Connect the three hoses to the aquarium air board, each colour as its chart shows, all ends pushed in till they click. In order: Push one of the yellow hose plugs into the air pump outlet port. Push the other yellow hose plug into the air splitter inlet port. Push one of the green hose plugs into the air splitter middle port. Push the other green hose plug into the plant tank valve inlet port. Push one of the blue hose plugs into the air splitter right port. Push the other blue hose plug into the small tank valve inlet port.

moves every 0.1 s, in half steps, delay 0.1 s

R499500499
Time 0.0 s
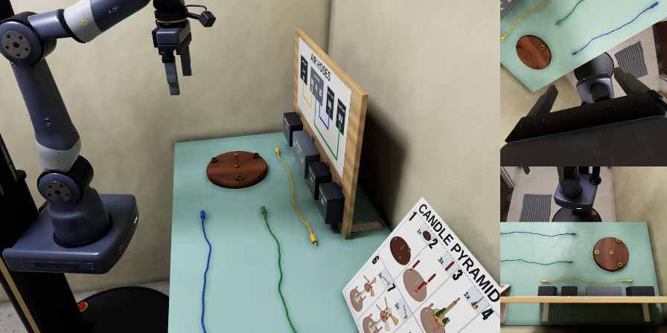C534 R455588462500600500492500400110e376559459

B500505500
B502518500
B503533500
B504545500
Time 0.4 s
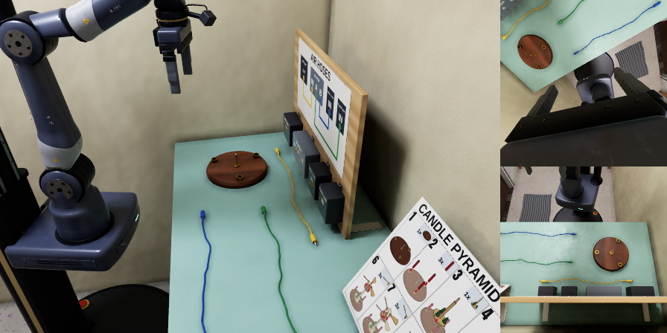C534 R456588468501600500492500400110e377559467

B504548499
B504544499
B503532500
B502517500
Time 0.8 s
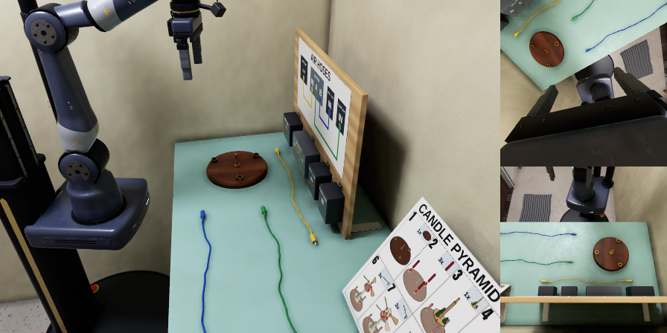C534 R460588489500600499492499400110e381559485

hold
hold
hold
hold
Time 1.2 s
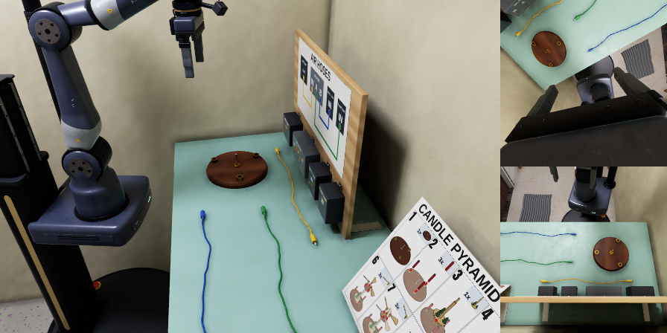C534 R460588488500600500492500400110e381559486

R509518514499492499460
R521540530499482499460
R531556545497472500460
R538568552496464499460
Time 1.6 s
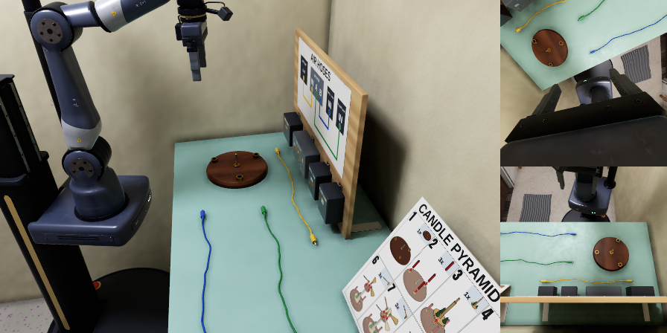C534 R464595494501600498504498400087e383559487

R543576559496458496460
R545582565496454496460
R544582566496454496460
R545582565497454494466
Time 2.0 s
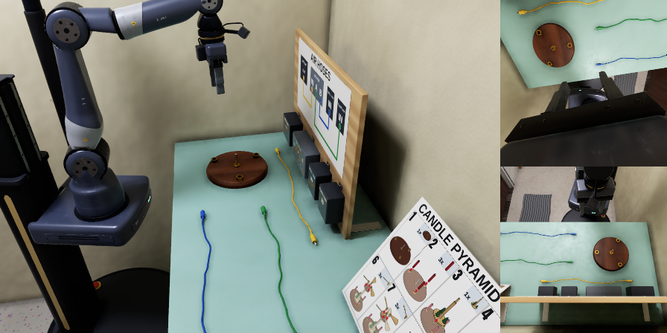C534 R475616510505600495541493409046e390560489

R547582566497454494500
R547582566499454493500
R547582566499454493500
R545582565499454493500
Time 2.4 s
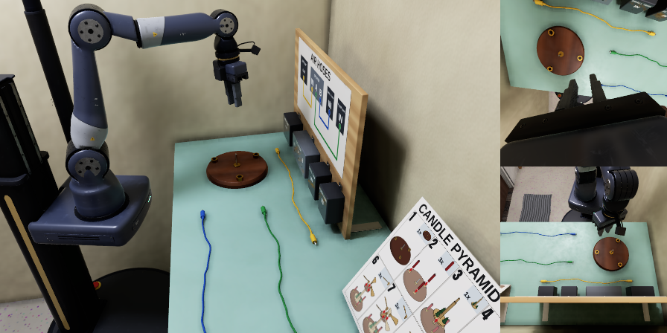C534 R484631523510599495566490426026e401562495

R547584566499454493500
R547580566500454492500
R547580566501454493500
R547582569501454493500
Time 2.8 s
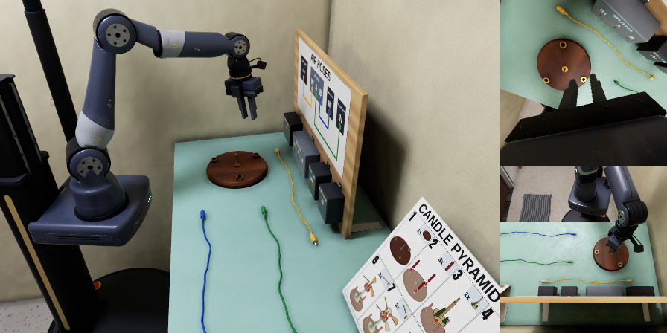C534 R494650539515599499587486454026e413568503

R547582569501454493500
R547580566503454492500
R545580565503454492500
R544578566504456493500
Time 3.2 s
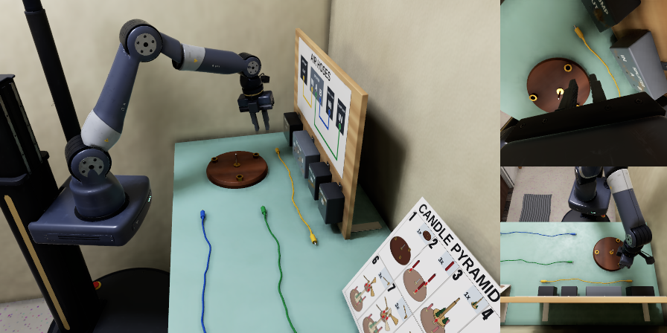C534 R506671556520598507598481491026e425578513

R540570559503462494500
R534560551503466494500
R527546538504474496500
R520532525503484497500
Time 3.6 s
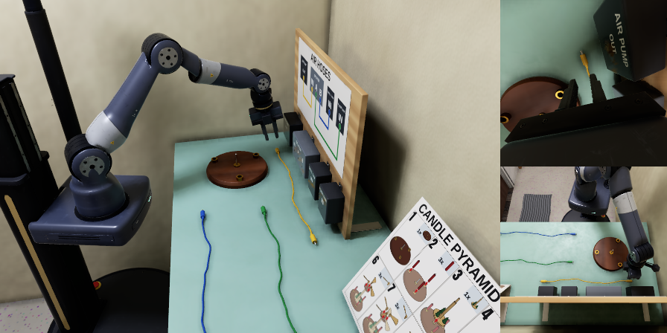C534 R512683567520597513597478513026e435589520

R510516513
R501504504501498499500
hold
hold
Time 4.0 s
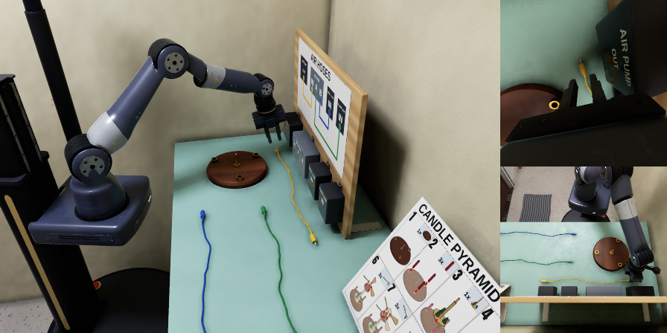C534 R513685568520597514596478515026e436591521

hold
hold
R499496496
R499494496
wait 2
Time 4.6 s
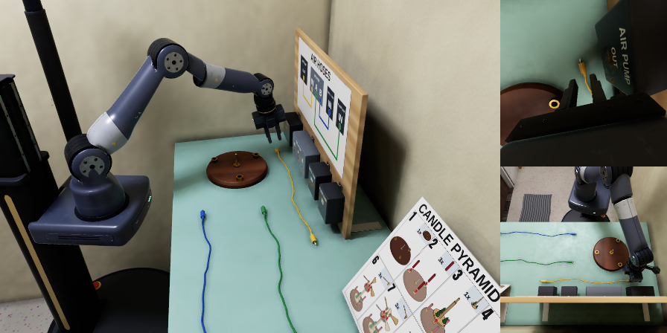C534 R513684568520597514596478514026e436591521

hold
R499520504500500494494
R501540510501498490500
R504546510501498490500
R506536506501500493500
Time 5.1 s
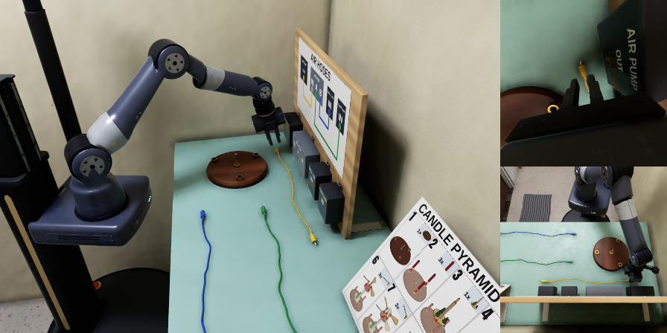C534 R514692569525596514595473515020e437593522

R504526504501500496500
R503520503
R503512500
R501508499
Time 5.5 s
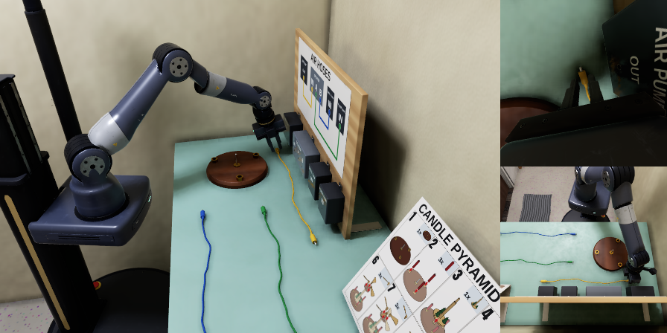C534 R515696570527595515595471515020e439596524

R500504500
R500504500
R494502497499500504500
R489500497499500513500
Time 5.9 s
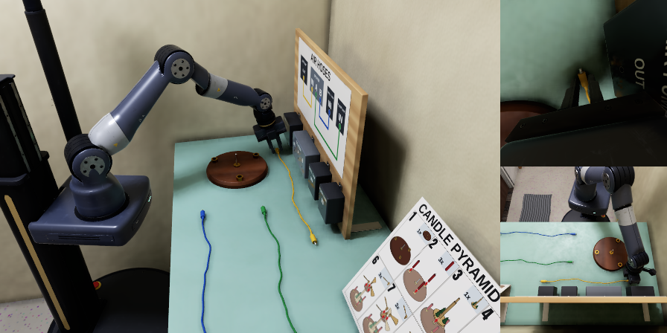C534 R515698570526596514595472515020e440597524

R483500497497500517500
R482502496499500518500
R483502497499500518500
R486500497497500514500
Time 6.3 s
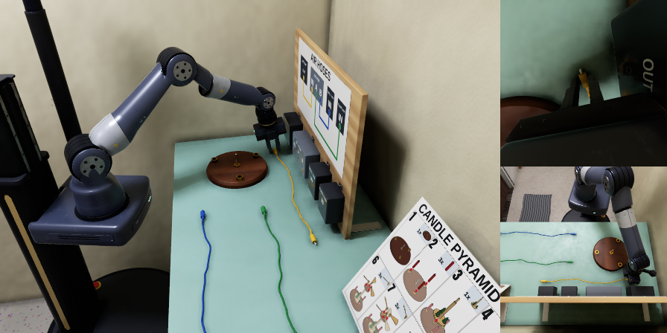C534 R512698570514598513597484515020e442600524

R492498497499500507500
R496498499500500503500
hold
R499498499500500500480
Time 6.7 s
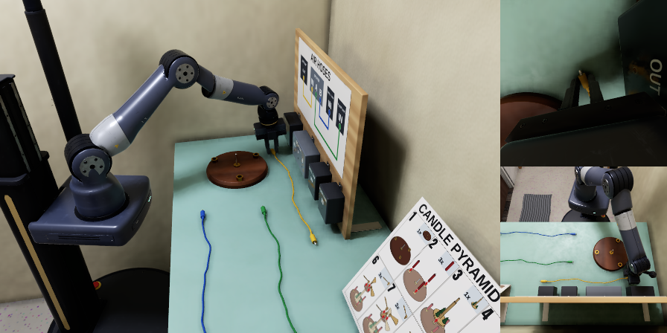C534 R511699570509599512598489516020e442600524

hold
hold
hold
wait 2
R493476499500506500500
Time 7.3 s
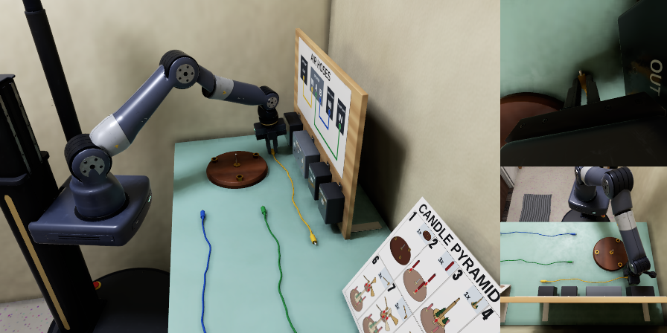C534 R511699570509599512598489516013e442600524

R490454499500512500500
R489448500501528501500
R490456499501542504500
R492458500501548504500
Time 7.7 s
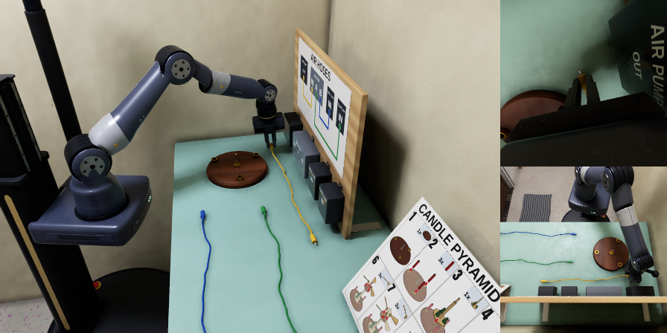C534 R509690570510599511600490499012e439595523

R489458500500550503500
R486458500500550503500
R486460500501550504500
R486462500503548503500
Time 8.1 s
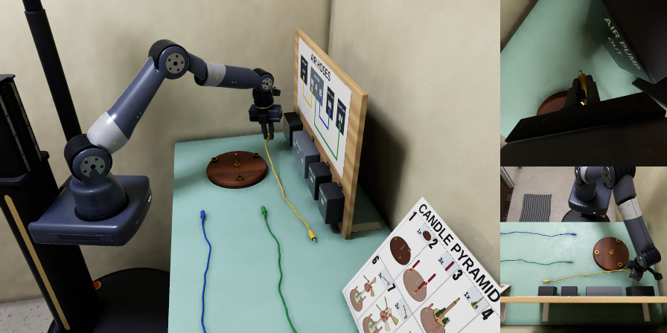C534 R507680570511599507590493458013e435591523

R482464501503548503500
R473468501503550503500
R469476503503550503500
R470492507503550503500
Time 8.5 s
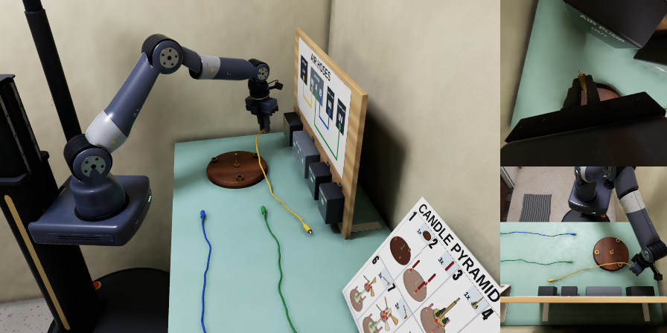C534 R502674571511599505569496427013e430586522

R476508510503548503500
R499514510503550500500
R521516507503550500500
R537516506504548501500
